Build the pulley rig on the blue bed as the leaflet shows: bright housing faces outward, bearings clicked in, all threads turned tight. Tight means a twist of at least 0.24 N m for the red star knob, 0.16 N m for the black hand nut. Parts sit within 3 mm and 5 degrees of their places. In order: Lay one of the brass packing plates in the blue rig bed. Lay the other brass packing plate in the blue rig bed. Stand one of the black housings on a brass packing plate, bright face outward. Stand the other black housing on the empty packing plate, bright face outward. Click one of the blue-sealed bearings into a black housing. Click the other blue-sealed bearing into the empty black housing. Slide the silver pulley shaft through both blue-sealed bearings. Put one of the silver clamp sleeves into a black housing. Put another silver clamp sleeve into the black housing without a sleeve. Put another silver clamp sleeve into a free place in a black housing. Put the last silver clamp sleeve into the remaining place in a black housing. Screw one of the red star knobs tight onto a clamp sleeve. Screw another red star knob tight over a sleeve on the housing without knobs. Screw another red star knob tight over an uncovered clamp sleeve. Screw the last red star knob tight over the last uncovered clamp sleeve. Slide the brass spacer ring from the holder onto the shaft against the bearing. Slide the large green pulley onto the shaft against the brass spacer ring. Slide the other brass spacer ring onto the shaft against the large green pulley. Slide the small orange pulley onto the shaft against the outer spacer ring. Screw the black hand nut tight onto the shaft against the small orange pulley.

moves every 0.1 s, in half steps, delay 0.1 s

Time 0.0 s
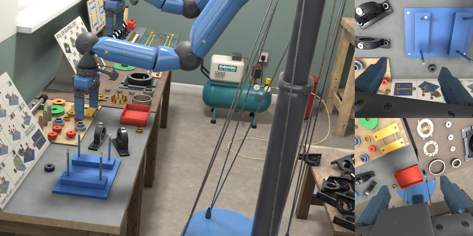C524 R443625728500600500527500596094e519591727 L437664608500600500473500404094e516610617

hold
R507502510500508503500
R514506527501518504500
R533522548500532503500
R555546566500544500500
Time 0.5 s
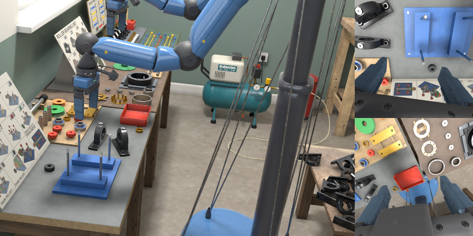C524 R445626732498600500536500593094e521593728 L437664608500600500473500404094e516610617

R570562575499552498500
R575568579498556497460
R575570579499558496460
R571572580500558497471
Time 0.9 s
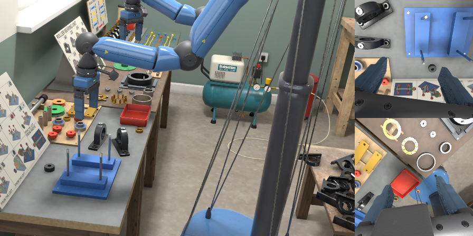C524 R461640749500600500570501571073e535603734 L437664608500600500473500404094e516610617

R568574579500558500500
R568576579500558500500
R568576579502558499500
R568576579502558499500
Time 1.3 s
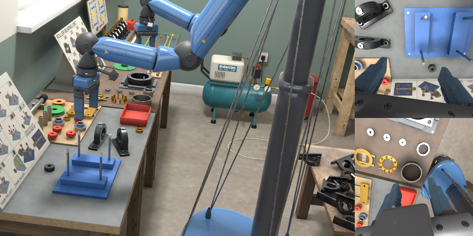C524 R476657767500600499594500533051e549611739 L437664608500600500473500404094e516610617

R569576578501558502500
R568576577501558502500
R564576574502556499500
R559576571502554499500
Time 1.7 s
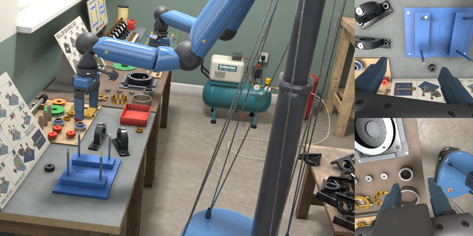C524 R491674784500600500599500489051e559614742 L437664608500600500473500404094e516610617

R547568555502546499500
R530552535500532500500
R513530518501516502500
R505510506503506500500
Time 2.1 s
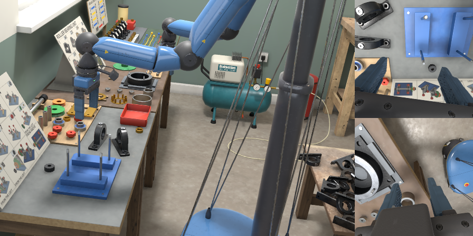C524 R500688795500600499591500459051e562614745 L437664608500600500473500404094e516610617

hold
hold
hold
B502503503
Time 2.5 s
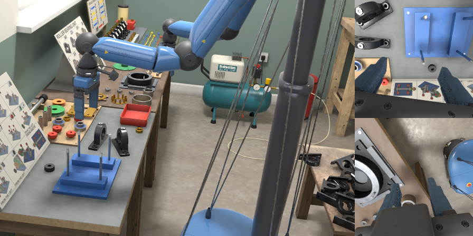C524 R501688795500600500591500458051e562614745 L437664608500600500473500404094e516610617

B506510510
L499500498 B512520519
R495498494 B518530528
B523539536
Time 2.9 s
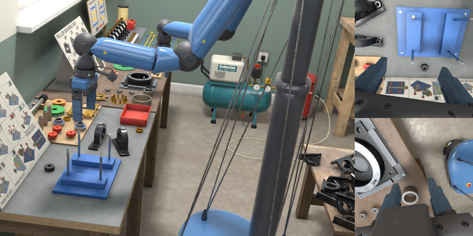C524 R491689788499600500592501462051e556614741 L436662598500600499477499403094e514610611

B526546542
B528550547
B529551548
B529550548
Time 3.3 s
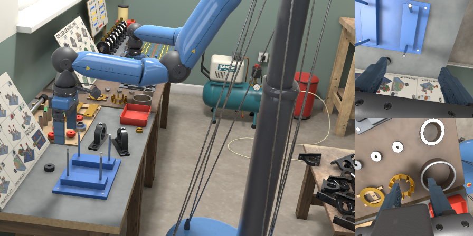C524 R458689754500600500597500475051e531614720 L428664559500600500491500400094e506610586

B527547545
B524542541
B520536535
B516528527
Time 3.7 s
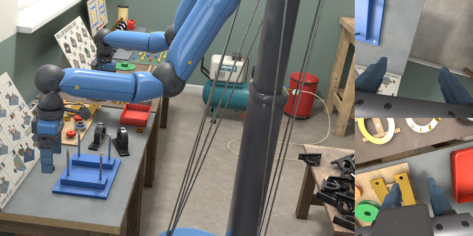C524 R432688719500600501599500488051e508614693 L429664521500600500504500400094e502610557

B512519518
B506509509
hold
hold
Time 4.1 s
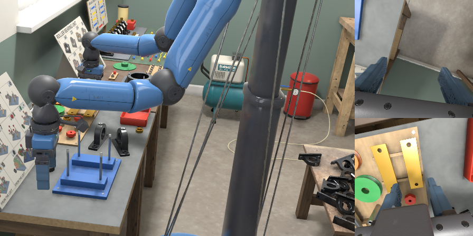C524 R424688704500600501600500493051e499614680 L430664507500600501509501400094e501610544

hold
hold
hold
hold
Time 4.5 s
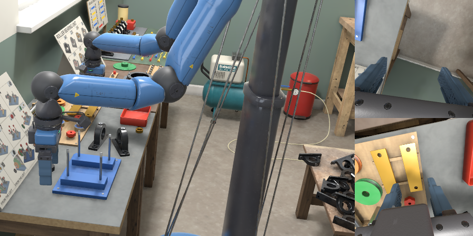C524 R425688707500600500600500492051e499614681 L430663509500600500509500400094e501610545

hold
hold
hold
R502512506
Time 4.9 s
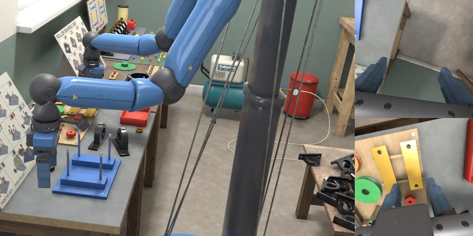C524 R424688706500600501600500493051e499614681 L430664508500600500509500400094e501610544

R501524509
R500532507500502500500
R500532503
R500520503
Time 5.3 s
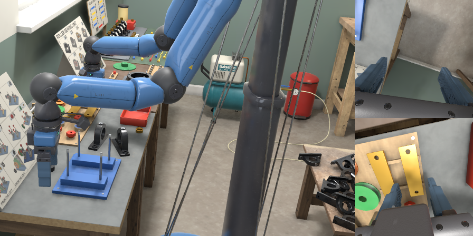C524 R425694707500600500600500492051e498614682 L430663508500600500509500400094e501610545

R501506502
R501500502498500501500
hold
R500498500500500500500
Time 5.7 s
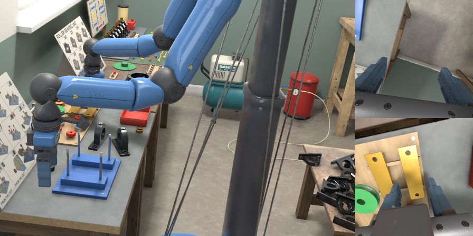C524 R425696708500600500600500492051e497613682 L430664508500600500509500400094e501610544

R499500498
R499510496
R499522496
R500536497
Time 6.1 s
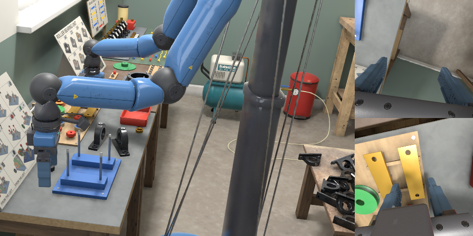C524 R424698707500600500600500492051e496613682 L430664508500600500509500400094e501610544

R500546500
R500536500
R500518500
R500506500
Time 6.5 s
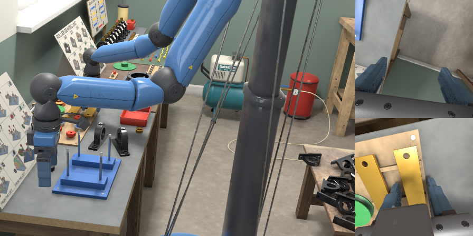C524 R424706707500600500600500492051e492611683 L430663508500600500509500400094e501610544

hold
R502500499502500499500
R500500500502500499460
R500500500500500500460
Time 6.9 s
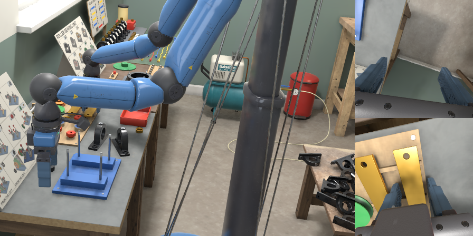C524 R424706707500600500600500492051e492611684 L430664508500600500509500400094e501610544

R501500502500500500460
hold
R500498500
R502498499500500500463
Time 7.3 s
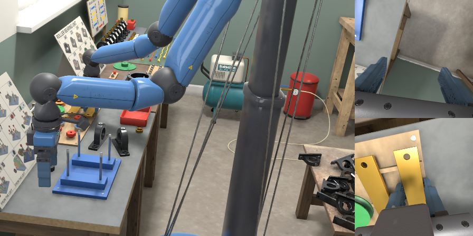C524 R424706707500600500600500492036e492611684 L430664508500600500509500400094e501610544

hold
R500498500
hold
hold
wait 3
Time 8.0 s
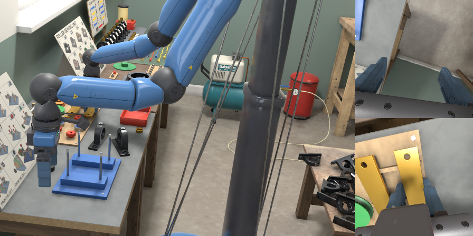C524 R424706707500600500600500492035e492611684 L430664508500600500509500400094e501610544

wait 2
R499496498
hold
R500498500
hold
R502496499
R504486495500498500500
